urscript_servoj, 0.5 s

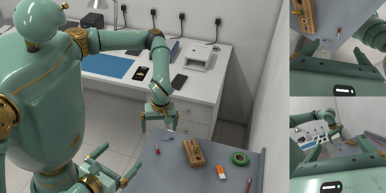R joints 15 31 2 124 -98 80 -65, 410 -141 1128, 24 97 -7, 97 -24 -4, 110. L joints 93 36 -95 108 -129 108 -28, 435 156 978, -3 8 -100, -91 -41 0, 110. Torso joints 359. Camera 679 -675 1821, -27 74 -62, 94 34 0
servoj([0.2661, 0.5458, 0.0413, 2.1676, -1.7079, 1.3896, -1.1357]) # right
rq_move(0) # right
servoj([1.6151, 0.6332, -1.6655, 1.8850, -2.2506, 1.8772, -0.4842]) # left
rq_move(0) # left
set_torso([0.359])

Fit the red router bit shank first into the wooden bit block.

servoj([0.2490, 0.7214, -0.0430, 2.2023, -1.5173, 1.1639, -1.1353]) # right
servoj([1.6805, 0.6439, -1.7232, 1.9332, -2.2150, 1.8184, -0.4188]) # left
set_torso([0.316])
